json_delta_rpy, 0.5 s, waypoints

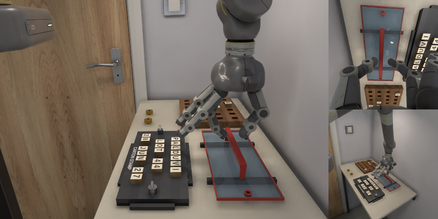R 581 -99 93, -1 0 -100, -98 21 1, 26, tips 0 -27 175, 30 121 160, 0 23 177, -30 123 158. Camera 347 -590 354, 13 92 -36, 99 -16 -4

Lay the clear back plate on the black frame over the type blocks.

{"arm": {"position": {"x": 7.7, "y": 0.6, "z": -4.5}, "rotation": {"roll": -0.1, "pitch": -0.6, "yaw": 0.1}, "grip": 0.20, "thumb": {"thumb_x": 0.0, "thumb_y": -1.4, "thumb_z": 1.1}, "index": {"index_x": 0.0, "index_y": 3.7, "index_z": -2.9}, "middle": {"middle_x": 0.0, "middle_y": 2.9, "middle_z": 1.5}, "ring": {"ring_x": 0.0, "ring_y": 1.5, "ring_z": -0.7}}}
